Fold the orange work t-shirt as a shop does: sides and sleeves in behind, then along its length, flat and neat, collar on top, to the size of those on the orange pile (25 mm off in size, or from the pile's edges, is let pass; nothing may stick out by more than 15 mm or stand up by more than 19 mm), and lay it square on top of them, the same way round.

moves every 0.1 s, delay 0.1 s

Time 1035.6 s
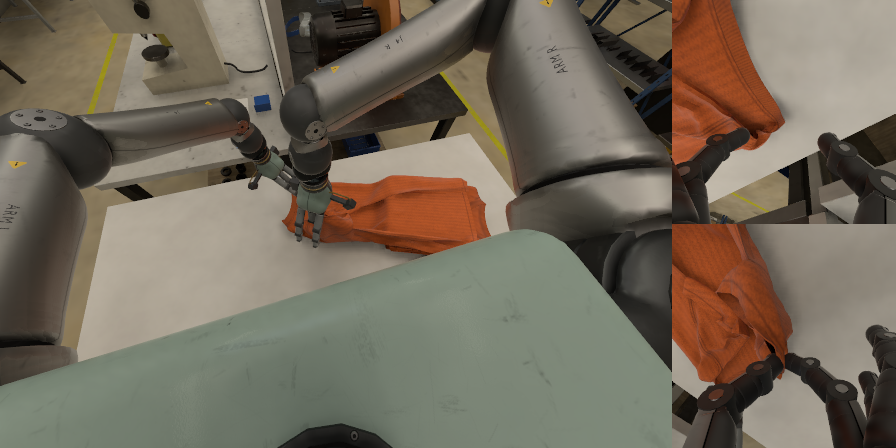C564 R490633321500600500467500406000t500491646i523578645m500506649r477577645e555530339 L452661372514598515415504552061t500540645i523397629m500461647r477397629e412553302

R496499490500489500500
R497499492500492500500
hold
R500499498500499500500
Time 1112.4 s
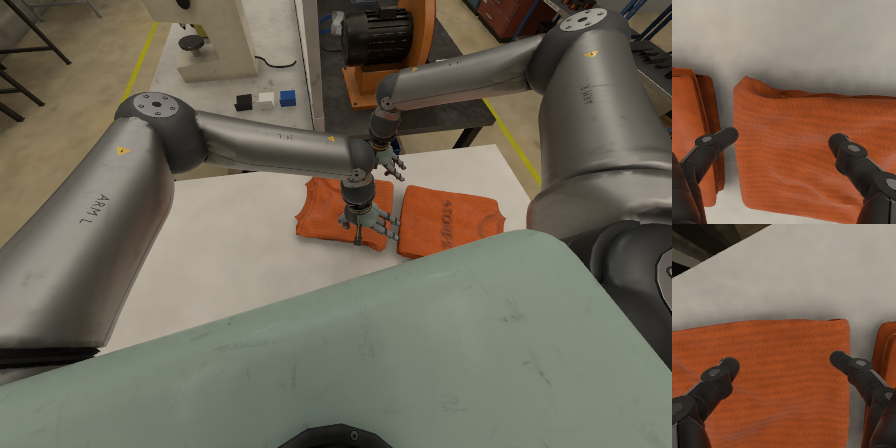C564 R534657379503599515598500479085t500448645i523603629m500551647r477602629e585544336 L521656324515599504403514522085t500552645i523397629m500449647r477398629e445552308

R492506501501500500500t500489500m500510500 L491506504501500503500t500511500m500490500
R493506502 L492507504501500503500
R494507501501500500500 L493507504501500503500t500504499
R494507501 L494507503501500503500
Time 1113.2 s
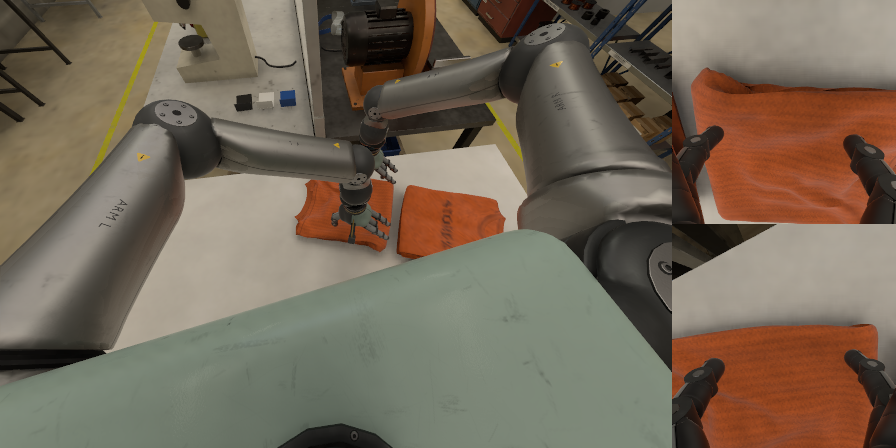C564 R529664381504599517598500479109t500436645i523603629m500563647r477602629e578549338 L515663328506600506403504522109t500564645i523397629m500437647r477398629e449555307

R496507500 L497509501501500502500e503513498
R497507500 L496509501501500502500e502514498
R498506500 L498507501e502513498
R498506500 L498507500500500502500e505510498
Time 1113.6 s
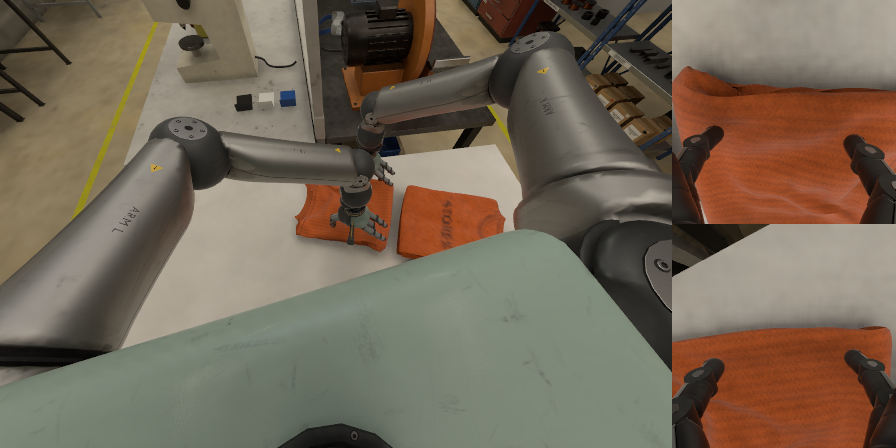C564 R528668382504599517598500479110t500435645i523603629m500563647r477602629e576551338 L514668329503600507402501521109t500564645i523397629m500437647r477398629e450560307

R498507500 L498508500e505510498
R499510498 L499511499e502514497
R500511498 L499512500e500515496
R500511499 L499511499e500515496
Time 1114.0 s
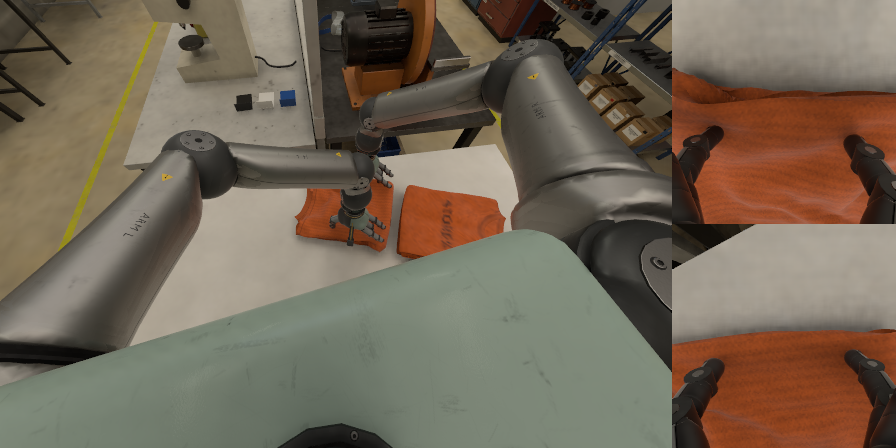C564 R528673382504599517598500479110t500435645i523603629m500563647r477602629e574554339 L514673329501600506402500522109t500564645i523397629m500437647r477398629e451567305

R499509499 L499509498501500500500
R499507499 L499507498
R500504498e502509498 L500504498
R501501497e504509498 L501502497
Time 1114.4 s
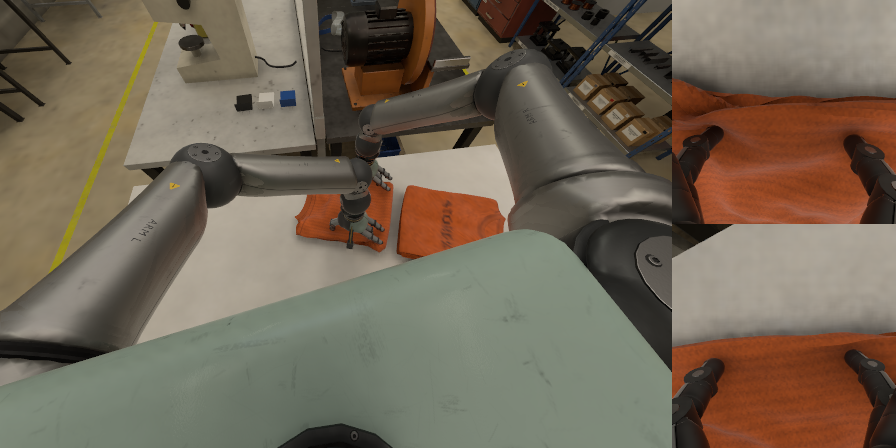C564 R528676382504599517598500479110t500435645i523603629m500563647r477602629e573556339 L513676329501600507402500522109t500564645i523397629m500437647r477398629e451570304

R503499496e505505498 L502500497
R503499496 L503499496
R503499496 L503499496
R503499495 L503500495m500499499
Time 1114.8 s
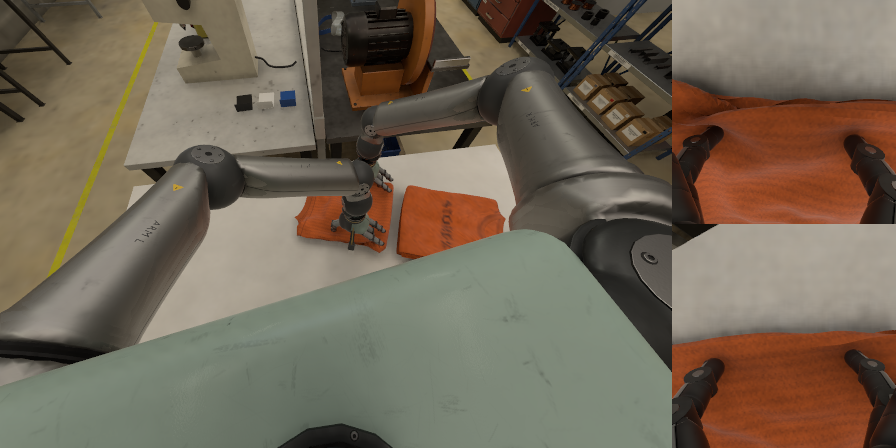C564 R529677381504599517598500479110t500435645i523603629m500563647r477602629e576559338 L515677328501600507402500522109t500565645i523397629m500437647r477398629e452570304

R503499495 L503499495
R504499495 L504499495
R504499496 L504499495
R504499496 L503499495m500499500
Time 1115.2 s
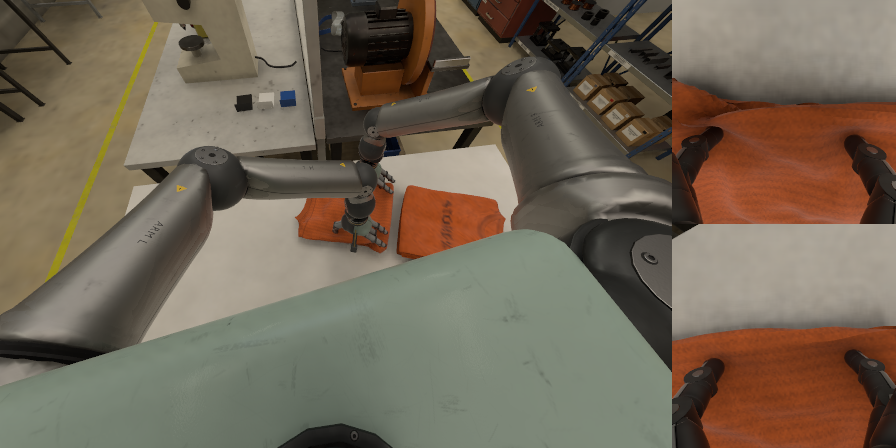C564 R531677379504599517598500479110t500435645i523603629m500563647r477602629e578558337 L517677327501600507402500522110t500565645i523397629m500437646r477398629e453571304

R504499495 L503499495
R503498495 L504499495
R503499495 L504499495
R503499496 L503500495
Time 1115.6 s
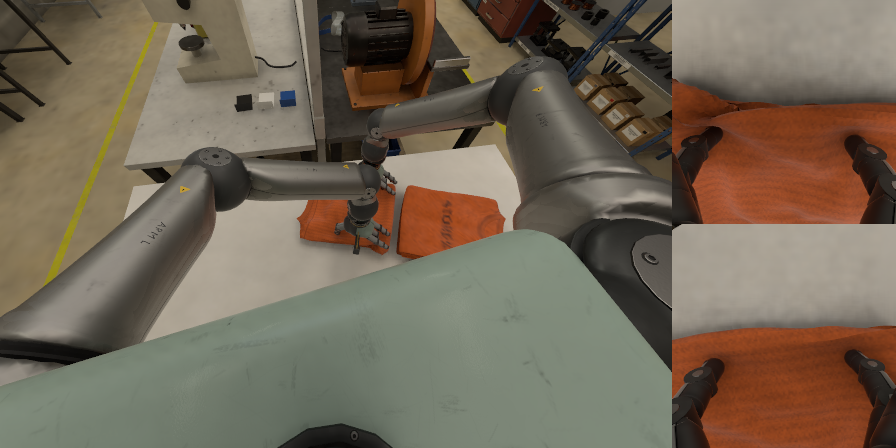C564 R532677378504599517598500479110t500435645i523603629m500563647r477602629e580558337 L518677325501600507402500522110t500565644i523397629m500437646r477398629e454571304

R503499496 L502500496
R502499496 L502499496
R501499497 L501499497
hold
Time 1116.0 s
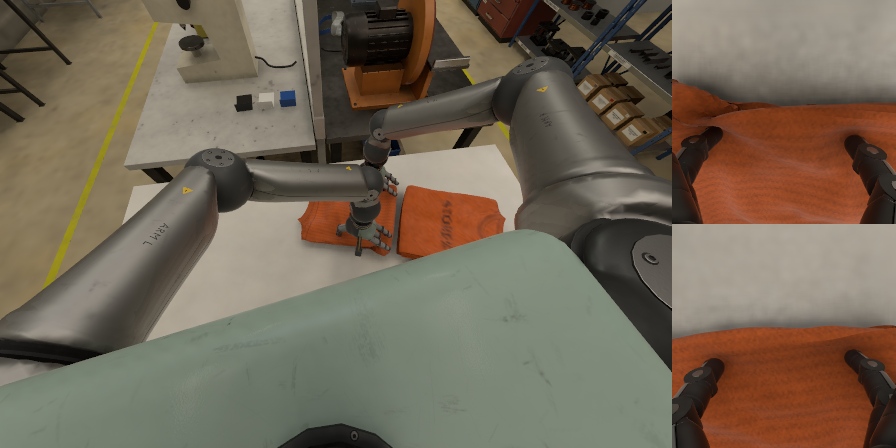C564 R533677377504599517598500479110t500435645i523603629m500563647r477602629e581558336 L519677324501600507402500522110t500565644i523397629m500437646r477398629e455571303

Lm500499501
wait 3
R500491498501501499500 L499492498501500499500t500498501
R500484498502501498500 L499484498501500498500t500494501i500501501m500506501r500502502
R499483500 L496483497501500498500t500490502i500504504m500513502r500504504
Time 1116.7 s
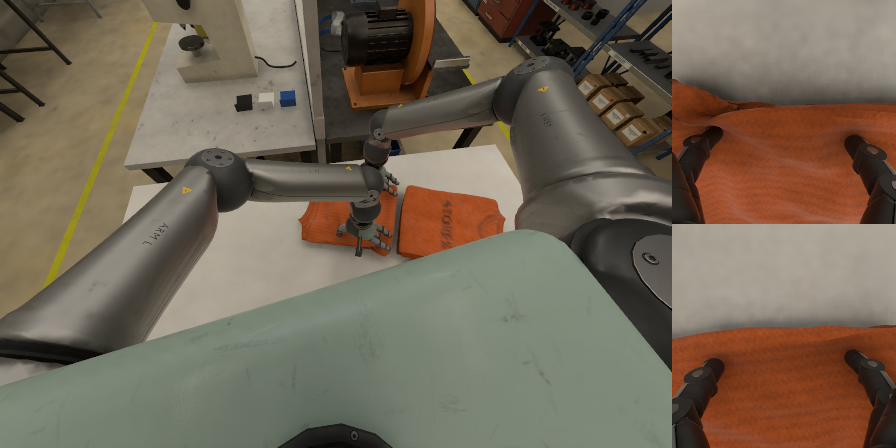C564 R534676377504598517598500478110t500435645i523603629m500563647r477602629e581557336 L519676324502600507402500522111t500565645i523397629m500437647r477398629e454571304

R499487502 L492487495t500488502i500507506m500518502r500506505
R499492504 L487493492t500504499i500499499m500495498r500498499
R499498506 L484498490t500507499
R499506505 L487506492
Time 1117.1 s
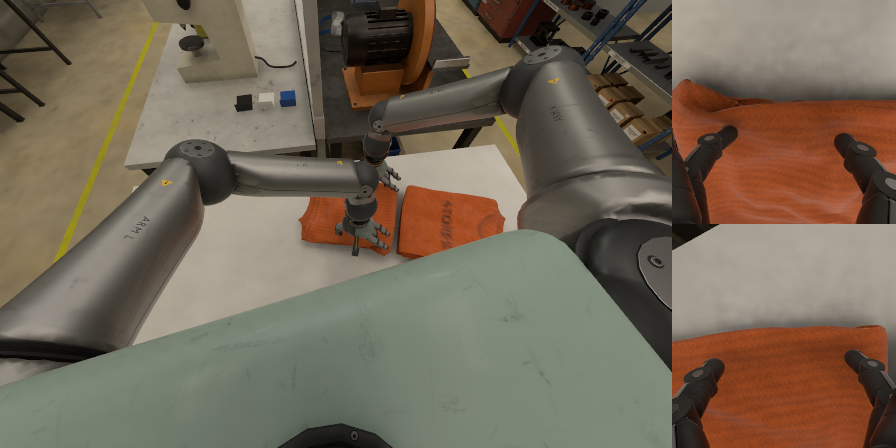C563 R534670378505598518598499478110t500435645i523603629m500563647r477602629e582554337 L516670322503600508402502522090t500556646i523402633m500449649r477402633e448568305

R499512502 L492512494m500495499
R500517499 L497517496t500502500
R500516499 L499517498t500501500
R500512499 L500512499
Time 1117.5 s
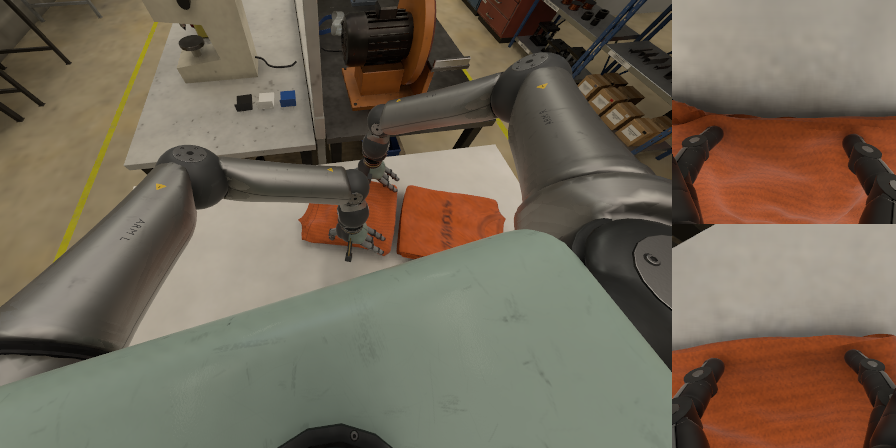C564 R534675380506598518598499478110t500435645i523603629m500563647r477602629e580557337 L513675320503600508402502521109t500564645i523398629m500437647r477398629e445571304

R500505499 L499506499
hold
R499498498t500500499m500500499 L499498499
R499489498 L499489499
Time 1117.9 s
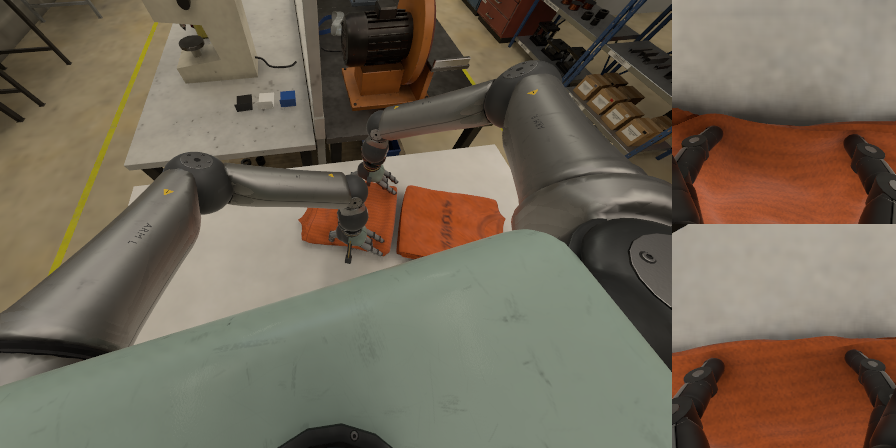C563 R534678380506598518598499478110t500435645i523603629m500563647r477602629e579559337 L513679320503600508402501522110t500565645i523397629m500437647r477398629e446573304

R499479499 L498479499t500500499
R495478500 L495479499
R488484500 L490485500e489489503
R479491502 L482492501e484491502
